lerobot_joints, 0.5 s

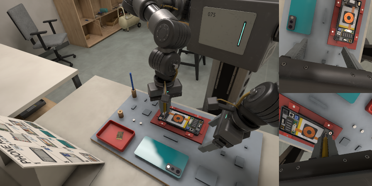R joints 112 -5 -111 82 -70 24 121, 525 16 88, 0 0 -100, 84 -55 0, 13. L joints 119 42 -125 112 -40 17 -91, 526 198 101, 11 -45 -88, -96 -26 1, 94. Torso joints 633. Camera 849 308 552, -45 -61 -65, -74 66 -10
{"right_j1.pos": 111.7, "right_j2.pos": -5.0, "right_j3.pos": -111.1, "right_j4.pos": 82.1, "right_j5.pos": -69.9, "right_j6.pos": 24.5, "right_j7.pos": 120.6, "right_grip.pos": 12, "left_j1.pos": 118.7, "left_j2.pos": 42.5, "left_j3.pos": -124.8, "left_j4.pos": 112.2, "left_j5.pos": -40.1, "left_j6.pos": 17.1, "left_j7.pos": -90.8, "left_grip.pos": 85, "t1.pos": 632.7}

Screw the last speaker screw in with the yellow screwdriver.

{"right_j1.pos": 112.5, "right_j2.pos": -5.1, "right_j3.pos": -111.2, "right_j4.pos": 82.3, "right_j5.pos": -69.8, "right_j6.pos": 25.1, "right_j7.pos": 130.7, "right_grip.pos": 0, "left_j1.pos": 118.8, "left_j2.pos": 42.5, "left_j3.pos": -124.7, "left_j4.pos": 112.3, "left_j5.pos": -40.1, "left_j6.pos": 17.1, "left_j7.pos": -90.7, "left_grip.pos": 85, "t1.pos": 632.2}
